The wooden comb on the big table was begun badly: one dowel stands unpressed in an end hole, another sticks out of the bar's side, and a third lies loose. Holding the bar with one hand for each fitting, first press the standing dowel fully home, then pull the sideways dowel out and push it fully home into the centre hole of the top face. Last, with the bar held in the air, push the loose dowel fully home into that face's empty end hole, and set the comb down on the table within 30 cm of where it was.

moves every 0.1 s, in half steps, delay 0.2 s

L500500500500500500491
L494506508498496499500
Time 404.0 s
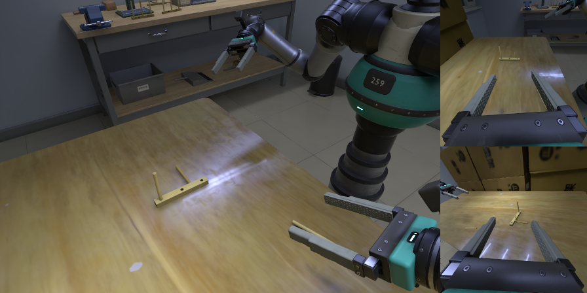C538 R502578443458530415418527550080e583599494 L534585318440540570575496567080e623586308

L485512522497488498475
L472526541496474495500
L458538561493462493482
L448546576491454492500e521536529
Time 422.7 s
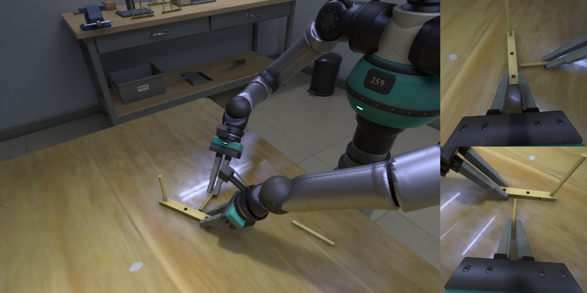C538 R493635375469573439410500545008e539600472 L488635353438572532546500589019e580556315

hold
hold
R500490500501498503500
R502480501503494507500
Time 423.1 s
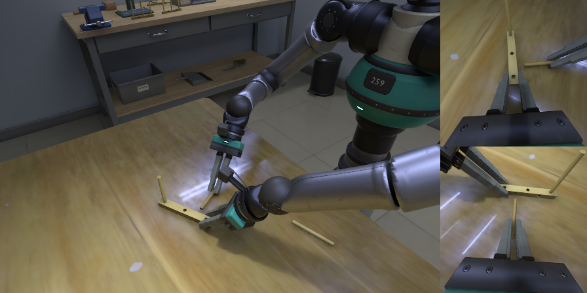C538 R493635376470573439410500544008e539600473 L488635353438572532546500589019e579556315

R507472504510478521500
R512468508517462536500
R513470509525446548500
R511476505531436557500
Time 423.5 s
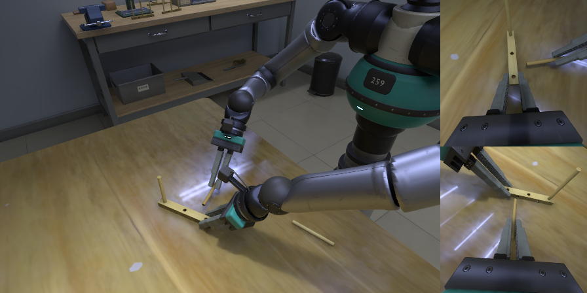C538 R494631377468573439407488534008e537598475 L488635353438572532546500589019e579556315

R501478498532432563500
R493480493532432563500
R486478488535432562500
R484478484535434562500
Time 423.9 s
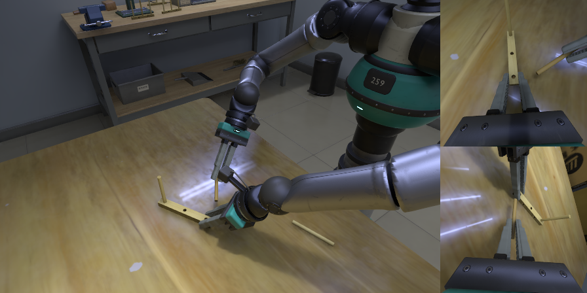C538 R495625377465572439418446483008e531589479 L488635353438572532546500589019e579556315

R482480483537434564500
R483480486538434562500
R483478486539434560500
R482478483538434562500
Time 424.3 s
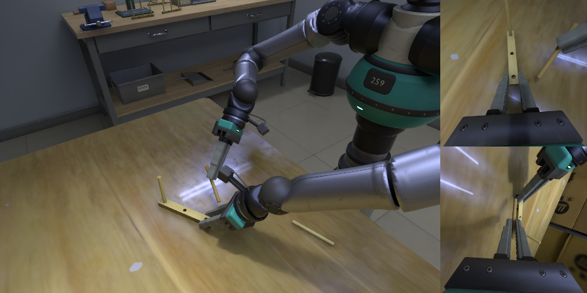C538 R492621374462570440470429436008e525582477 L488635353438572532546500589019e579556315

R477478480539434563500
R472478476541436564500
R465478466541436561500
R455482460540440559500
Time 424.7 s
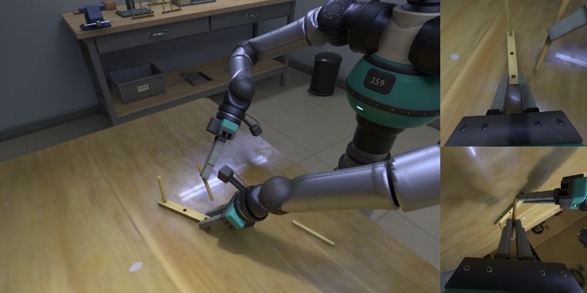C538 R487616370459569440536452420008e519576474 L488635353438572532546500589019e579556315

R455490460533452547500
R463500463524466533500
R475508473512482518500
R486510485
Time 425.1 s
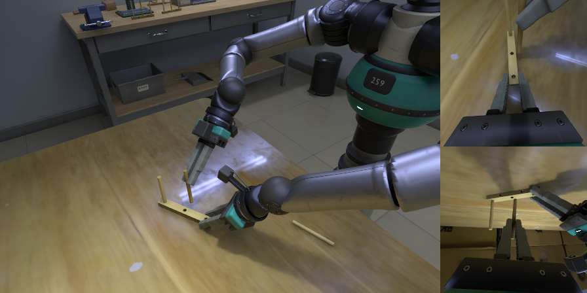C538 R479613362456568441576493436008e514572465 L488635353438572532546500589019e579556315

R495506494502498501500
hold
hold
hold
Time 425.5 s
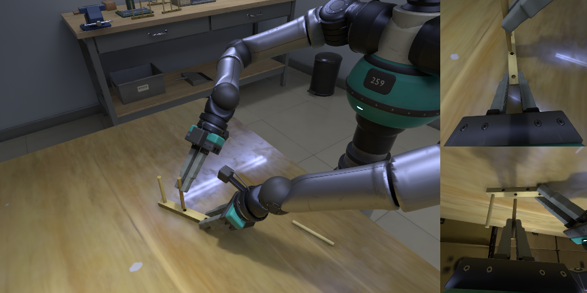C538 R476615359456568441580500440008e512572461 L488635353438572532546500589019e579556315

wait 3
R500504500
R500506500503500499500
R502510501506500499500
R501510503507500497500
R499508502
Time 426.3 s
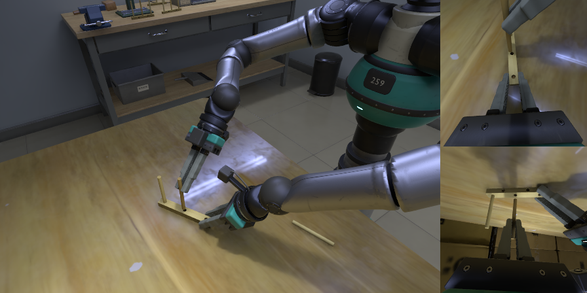C538 R476616359456568442580500440008e512572461 L488635353438572532546500589019e579556315

R498504499
hold
hold
hold
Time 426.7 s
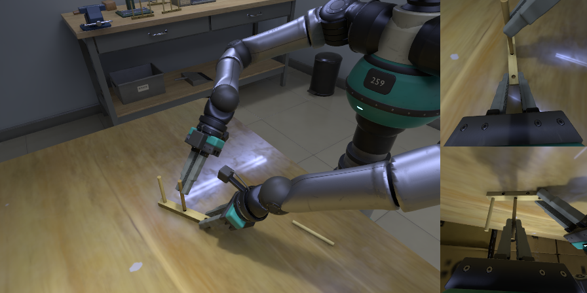C538 R476617359457571444580501440008e512572459 L488635353438572532546500589019e579556315

hold
R499502502
R499504502
hold
R500506500
R500508500
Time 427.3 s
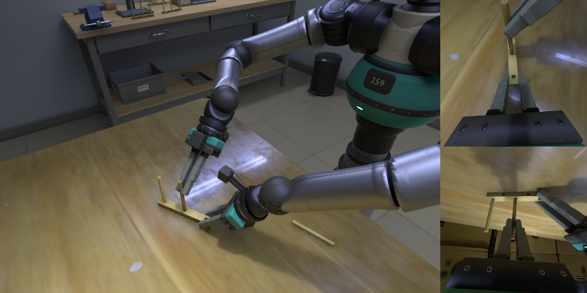C538 R476618359457571444580501440008e512572460 L488635353438572532546500589019e579556315

R500508500
R500510500
R499514502
R499516502
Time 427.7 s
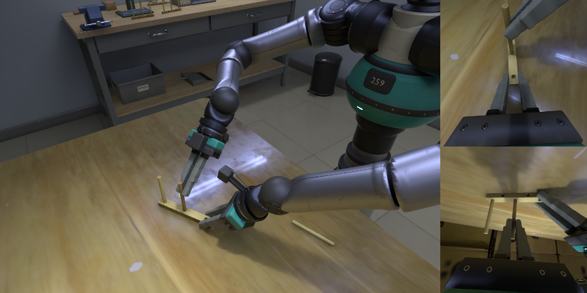C538 R476619359457570443580501440008e512572460 L488635353438572532546500589019e579556315

R501518503503500499500
R501522503504500498500
R501524503
R501524503
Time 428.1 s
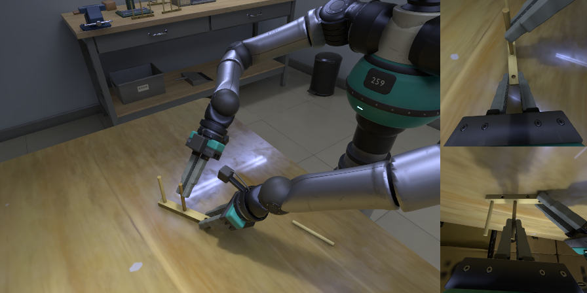C538 R476620359457570443580501440008e513573460 L488635353438572532545500589019e579556315

R501524503
hold
R502524504505502496500
hold
hold
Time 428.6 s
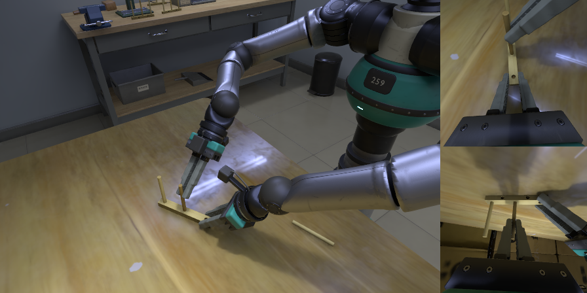C538 R476621359457570443580501440008e513573460 L488635353438572532545500589019e579557315

R502520504
R501516503504500498500
R501512503
R501508503502500497515
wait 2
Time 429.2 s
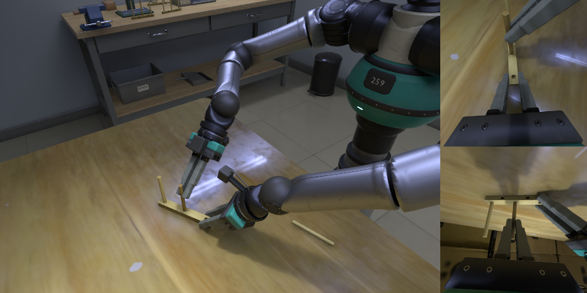C538 R476621359457570443580501440008e513574459 L488635353438572532545500589019e579556315

R498498499502500501500
R500496500
R505488506
R511476512
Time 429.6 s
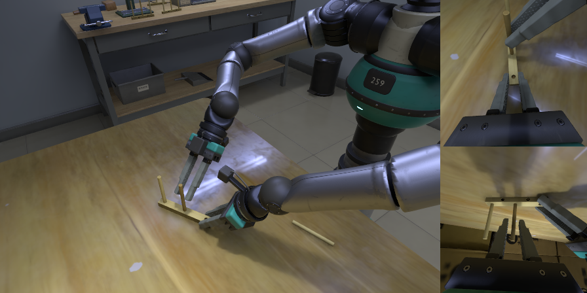C538 R476621359457571444580501440023e513574459 L488635353438572532546500589019e579556315

R518454524 L500500500
R526436532498500499500 L501494498
R531426536496502495500 L504482493
R539430529493504488504 L506466487
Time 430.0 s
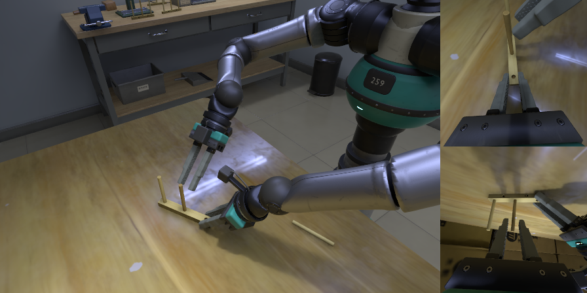C538 R479614363457571444580501440023e513571463 L488635353438572532546500589019e579556315

R553458512483510469500 L515454474
R567488494472518449504 L524446461
R578518481470524431500 L531452454
R587534472472528416504 L530460455
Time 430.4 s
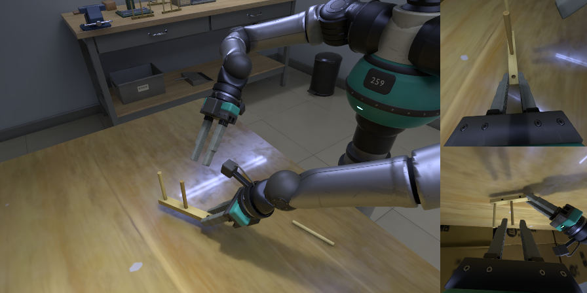C538 R489602368465572440575483436031e513565471 L491627349438572532545500589019e583552311

R587540467481530410500 L520476470
R590540467491532407500 L508486484
R590540467502532407500 L503496495
R592540468513532410500
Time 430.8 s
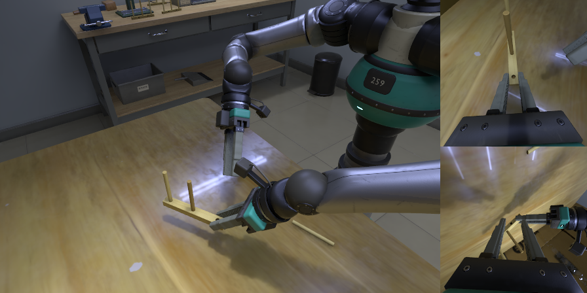C538 R507609362496573432533436430035e515570471 L496620341438572532546500589019e592548305

R591542470525532413500
R592542468536532415500
R589540469546532422500
R586538469552532431500
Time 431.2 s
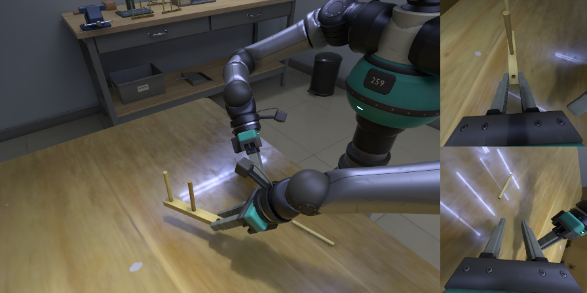C538 R527618355529573439471445421035e515579461 L496620340438572532546500589019e593548305

R570530475546526449500
R550520483535518466500
R527512492520510482500 L500500500
R509506497509504494500
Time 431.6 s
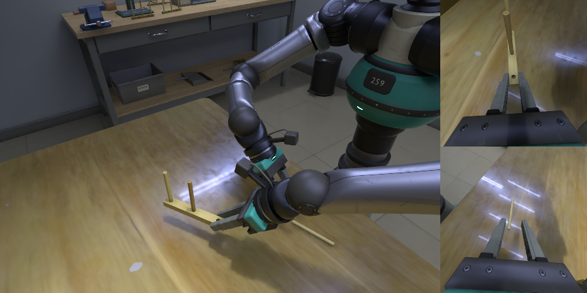C538 R544625349552573456440494420035e516584444 L496620340438572532545500589019e592548305

hold
R499500502500500500500
hold
hold
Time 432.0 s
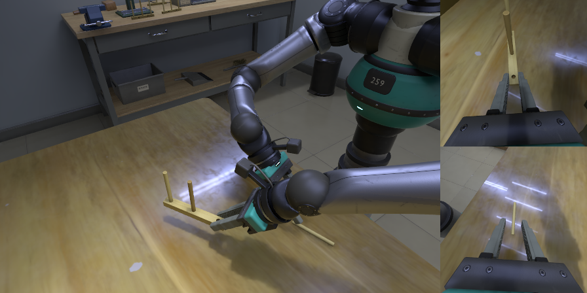C538 R546626349554573459437503422035e517585440 L496620340438572532546500589019e593548305

hold
R502508497499500502497
R507518493497500501494
R512530489497500501494
R512538489496500502495
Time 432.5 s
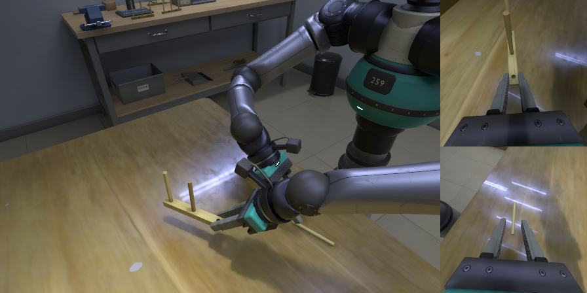C538 R546627349554573459437502422032e517585441 L496620340438572532545500589019e593548305

R510534492
R507526497499500502500
R503516499
R500508500
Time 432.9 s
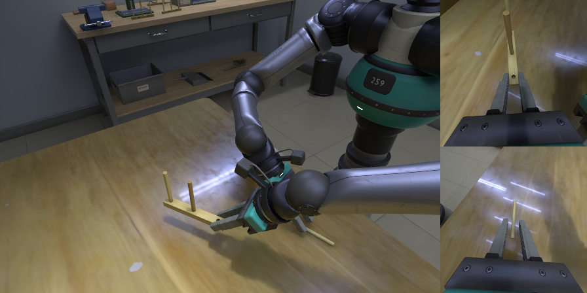C538 R549633347554573457437500422024e519589440 L496620340438572532545500589019e593548305

hold
R498502499500500500494
hold
R498502496499500502494
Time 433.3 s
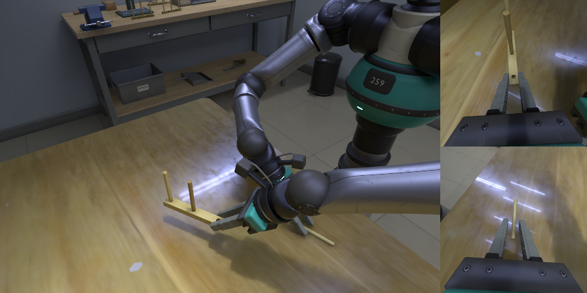C538 R549635347553573457437500422024e520589440 L496620340438572532546500589019e593548305

hold
R499502497499502502496
hold
R498502499500500500497
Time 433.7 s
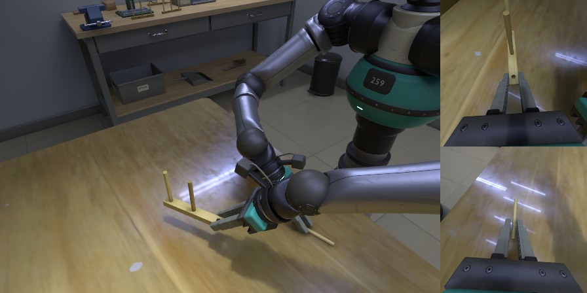C538 R549635347554573458438500422013e520589439 L496620340438572532546500589019e593548305

hold
hold
R500494500
R499486502
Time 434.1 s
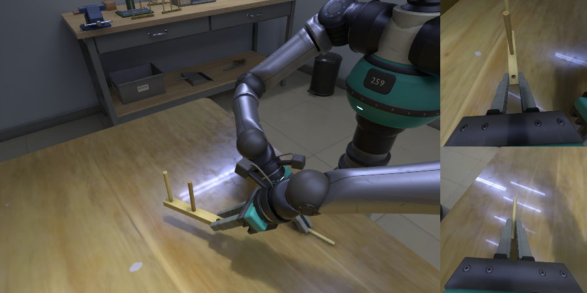C538 R549635347554573457438500422008e520589439 L496620340438572532545500589019e593548305

R497474501
R497466501
R499470502
R499480502
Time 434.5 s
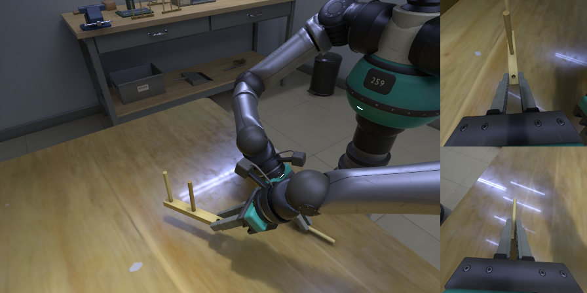C538 R549633347553573457437500422008e519588440 L496620340438572532546500589019e593548305

R500490500
hold
hold
R489492505489494509500
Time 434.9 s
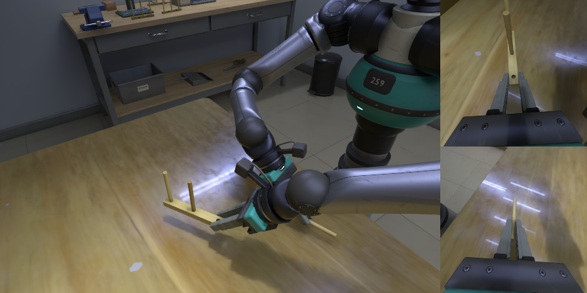C538 R548628347553573457438500422008e518586440 L496620340438572532546500589019e593548305

R479482510475486522500
R463470519459476540500
R450458524446466558500
R443452527447462571500
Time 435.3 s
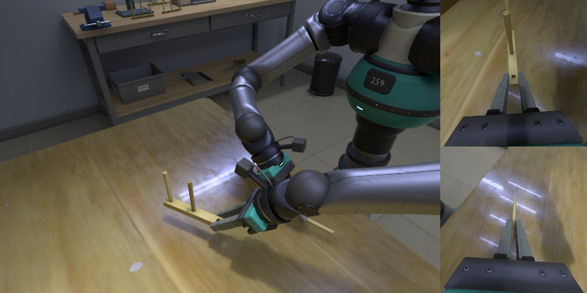C538 R546626348550573453442488420008e517586443 L496620340438572532546500589019e593548305

R440452524453462579500
R436452517462462585500
R430450511471462589500
R427450504481464591500
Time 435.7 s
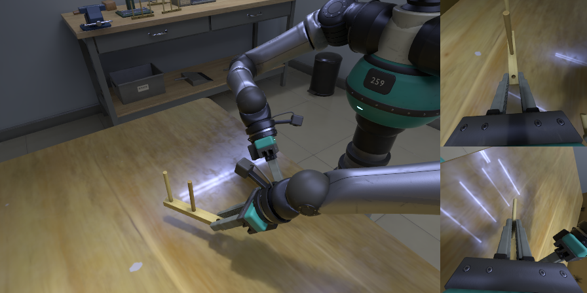C538 R534617353528571436484438423008e516581459 L496620340438572532546500589019e593548305

R427450501489464594500
R428452499501466595500e483460500
R427452497511468594500
R424456484518472584500
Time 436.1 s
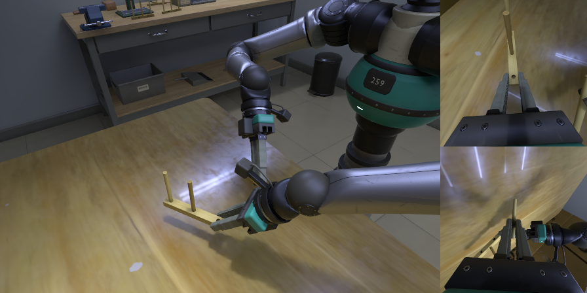C538 R519606354499569428549438439008e514573464 L496620340438572532546500589019e593548305

R428464468520476570500
R442484453516486547500
R459500446511492527500
R479512457507496512500
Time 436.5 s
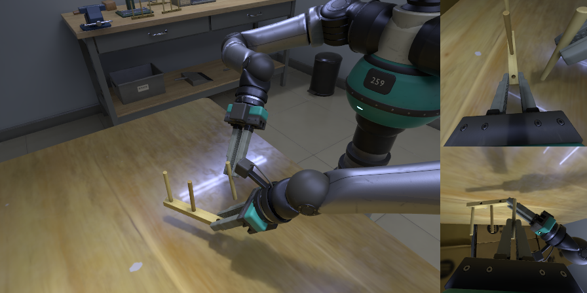C538 R503597351471567431586487451008e510566458 L496620340438572532545500589019e592548305

R492516473
R501512488
R501506496498502499500
hold
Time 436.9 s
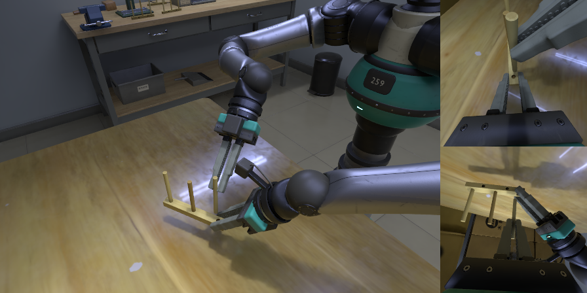C538 R497598342466567434589501455008e508566448 L496620340438572532546500589019e592548305

hold
hold
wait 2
R500502500501500498500
R501506498502500497500
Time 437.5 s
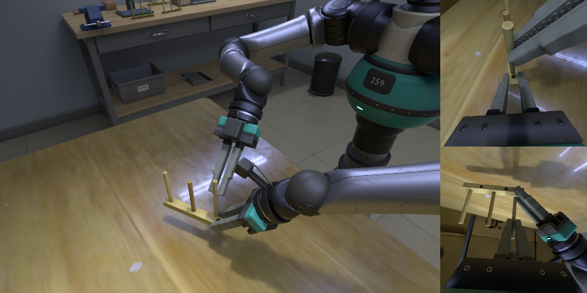C538 R497599341465566434589500454008e509566447 L496620340438572532545500589019e593548305

R503508495503500495500
R503510495503500495500
R501508498
R502506501
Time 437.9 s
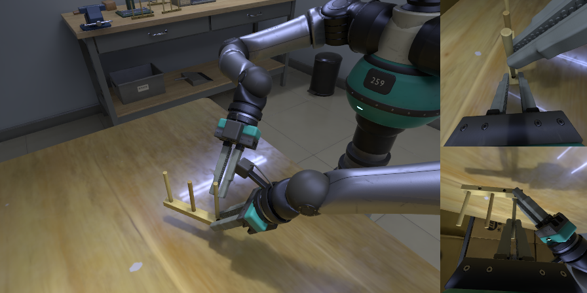C538 R498600340467568435589499454008e508566446 L496620340438572532545500589019e593548305

hold
R500502500
hold
hold
hold
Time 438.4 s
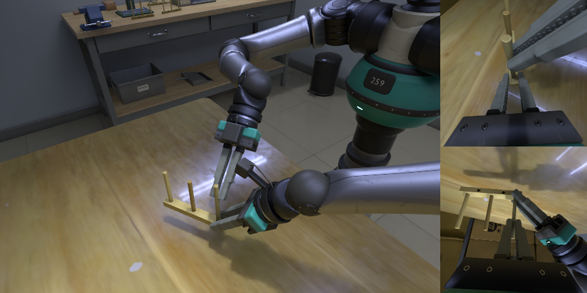C538 R498601340468569435589499454008e509567446 L496620340438572532546500589019e593548305

hold
R501500498
R501502498
hold
R500504500
R500506500
R500508500
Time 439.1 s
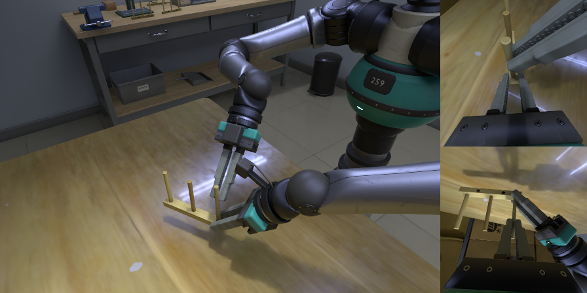C538 R498602340468569435589499454008e509567446 L496620340438572532546500589019e593548305

R500508500
R500510500
R500514500
R502516501503500499500
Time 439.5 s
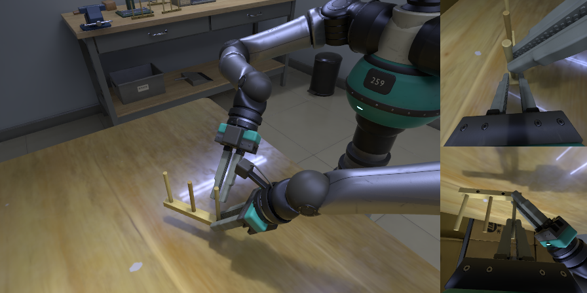C538 R498603340468569435589498454008e509568446 L496620340438572532545500589019e592549305

R501520503
R502520501
R503520502
R503520502
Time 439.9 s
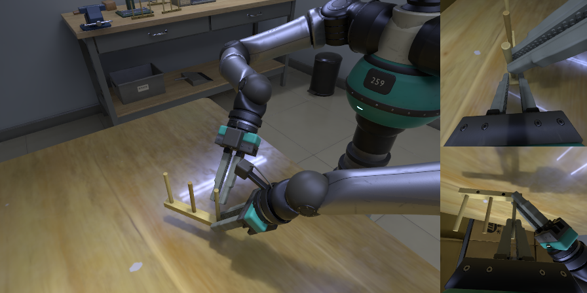C538 R498604340467569435589499454008e509568446 L496621340439572532546500589019e592549305

R503522502
R502520504
R502520504505500496500
hold
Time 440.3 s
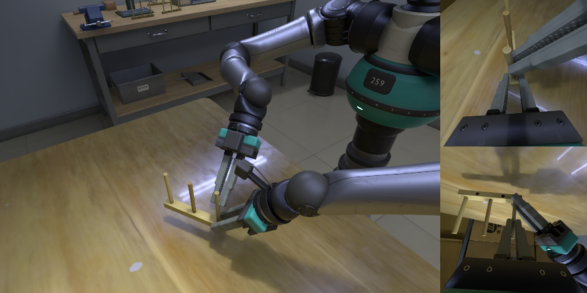C538 R498606340467568435589499454008e509569446 L496621340439572532546500589019e592549305

hold
R503514502
R502508501502500497500
R502504501501500498500
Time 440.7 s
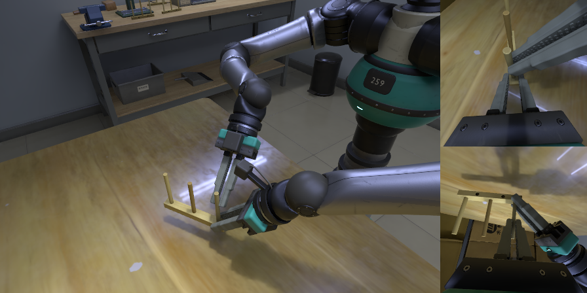C538 R498606340467568435589499454008e509569446 L496621340439572532545499589019e592549305

R502504501501500498515
R503506499
R503504499
hold
